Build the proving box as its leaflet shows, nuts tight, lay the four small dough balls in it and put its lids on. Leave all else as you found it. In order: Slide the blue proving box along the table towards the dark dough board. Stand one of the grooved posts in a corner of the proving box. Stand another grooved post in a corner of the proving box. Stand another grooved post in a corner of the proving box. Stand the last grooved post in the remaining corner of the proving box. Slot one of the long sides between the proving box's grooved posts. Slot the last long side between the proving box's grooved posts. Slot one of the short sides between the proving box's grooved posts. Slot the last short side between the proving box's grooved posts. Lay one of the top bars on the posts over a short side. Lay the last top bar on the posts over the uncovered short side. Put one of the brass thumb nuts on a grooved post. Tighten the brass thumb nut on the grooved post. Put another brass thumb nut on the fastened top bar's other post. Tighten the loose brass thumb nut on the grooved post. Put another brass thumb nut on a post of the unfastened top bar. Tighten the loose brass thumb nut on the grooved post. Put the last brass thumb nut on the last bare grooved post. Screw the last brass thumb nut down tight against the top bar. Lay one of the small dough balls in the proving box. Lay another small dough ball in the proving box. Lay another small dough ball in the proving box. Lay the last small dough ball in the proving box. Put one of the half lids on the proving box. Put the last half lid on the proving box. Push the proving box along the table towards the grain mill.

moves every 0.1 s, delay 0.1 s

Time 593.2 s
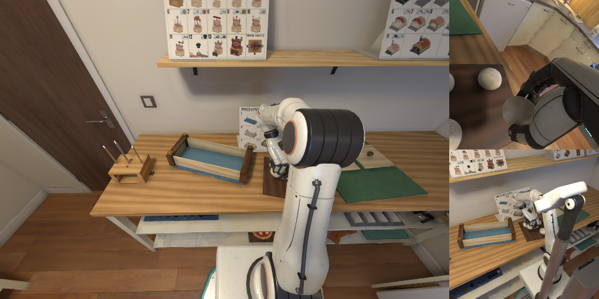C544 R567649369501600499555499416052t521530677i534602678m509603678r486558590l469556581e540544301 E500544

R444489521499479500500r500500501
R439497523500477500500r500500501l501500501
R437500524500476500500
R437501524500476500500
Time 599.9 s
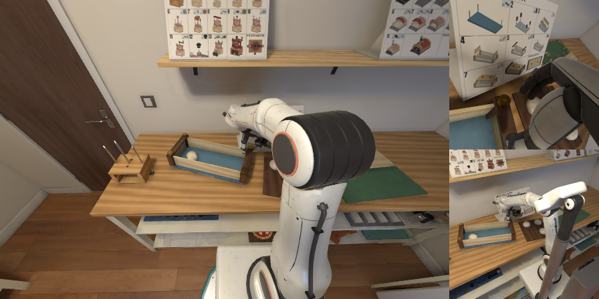C544 R543645404501600501585499553086t521513677i534620678m508620678r486557593l470556584e533538288 E500544

R564498491
R562507492
R548520494
R526535497500501498500
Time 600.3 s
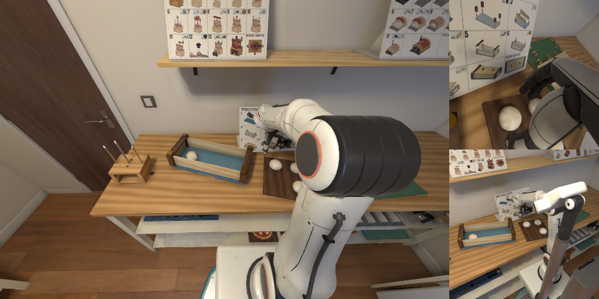C544 R571645400500600501586499552086t521513677i534620678m508620678r486557593l470556584e539537284 E500544

R509539499
R501533499
R499520500
R499508499
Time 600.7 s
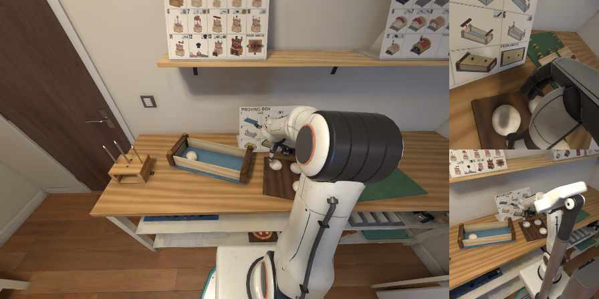C544 R578660399501600500586499551086t521513677i534620678m508620678r486557593l470556584e541539291 E500544

hold
hold
hold
hold
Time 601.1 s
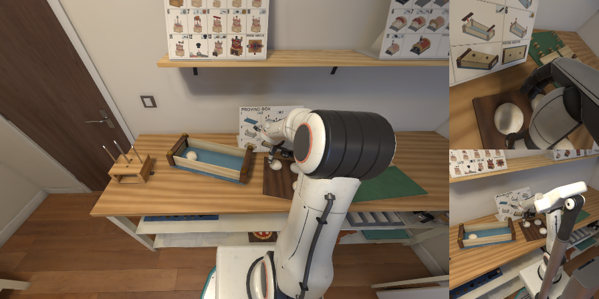C544 R578662399502600501586498551086t521513677i534620678m508620678r486557593l470556584e541540292 E500544

hold
R500499500
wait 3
R500509499
R500519499
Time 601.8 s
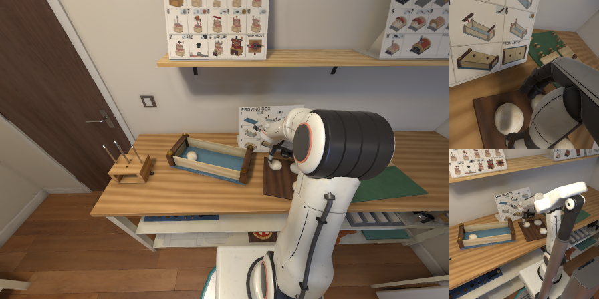C544 R578662399502600501586498551086t521513677i534620678m508620678r486557593l470556584e541540293 E500544

R500527498500500501500
R500528498
R501523499
R500516499
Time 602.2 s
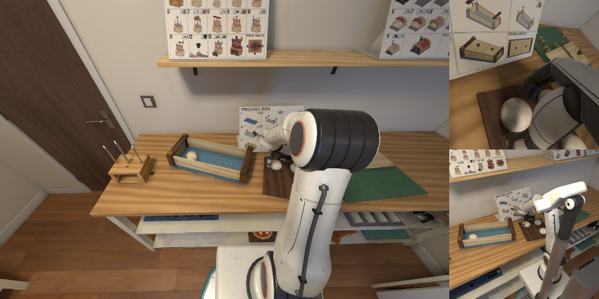C544 R578672399501600500586499551086t521513677i534620678m508620678r486557593l470556584e542542298 E500544

R500508499
hold
hold
Rt501502500i500498500m500497500
Rt501508500i500492500m500491500
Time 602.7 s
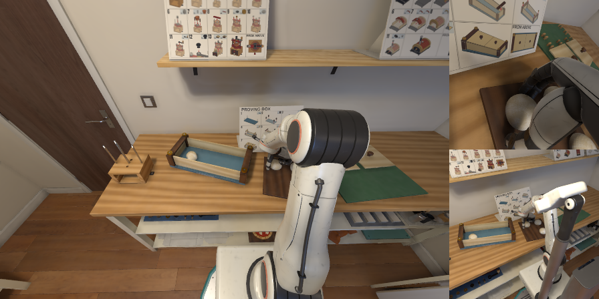C544 R578677399501600501586499551086t521513677i534620678m508620678r486557593l470556584e542544301 E500544

Rt500511500i500489500m500487500
Rt500510500i500488500m501489500
Rt500509499i500495499m501494499
Rt500503499i500495499m500496499
